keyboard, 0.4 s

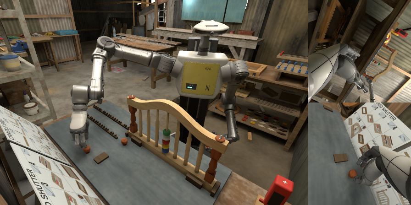R -319 555 598, 0 100 0, 5 0 -100, 41, tips 14 22 134, 25 79 135, 7 79 135, -10 43 72. L 408 760 843, -61 -77 -19, 38 -50 77, 104, tips 9 10 133, 25 -112 135, 6 -113 135, -11 -113 131. Base. Camera 1395, 1 49 87, 100 -2 0

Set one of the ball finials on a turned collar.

R> f24 s1 q1
